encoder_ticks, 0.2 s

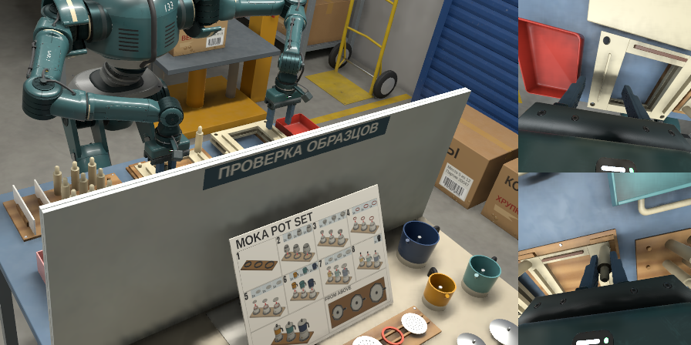R joints 80 32 -93 102 -100 84 -109, 431 -98 69, -1 0 -100, 1 -100 0, 21. L joints 97 84 -113 123 82 -76 41, 337 361 81, 0 0 -100, 1 -100 0, 66. Torso joints 358. Base. Camera 1571 -776 1067, -61 54 -58, 58 80 14
2953,2407,988,3211,907,2999,809,21,3149,3000,764,3452,2976,1183,2516,66,358,0,0,2048

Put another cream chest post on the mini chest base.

2940,2405,980,3205,893,2986,807,11,3149,3000,764,3452,2976,1183,2516,66,358,0,0,2048
